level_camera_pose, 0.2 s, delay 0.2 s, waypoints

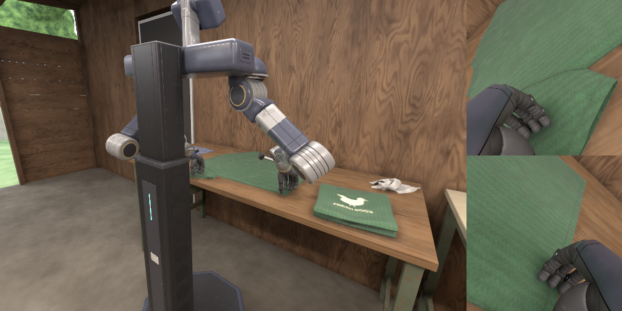R 254 428 979, 1 100 1, 59 -1 80, 40, tips 15 21 124, 21 75 125, 4 76 125, -12 73 122, -28 75 109. L -194 428 1178, 1 100 1, -60 1 -80, 40, tips 15 -20 124, 21 -74 125, 4 -75 125, -12 -74 122, -28 -75 109. Base. Camera 1243, 1 26 97, 100 -2 0
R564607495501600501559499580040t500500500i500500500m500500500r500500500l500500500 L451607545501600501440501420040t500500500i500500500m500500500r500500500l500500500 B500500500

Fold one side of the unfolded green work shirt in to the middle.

R564607495501600502560498580000t504536487i499480495m500489497r500497500l500498500 L452607546501600502440502420000t504463488i500519495m500510497r500504500l500504500
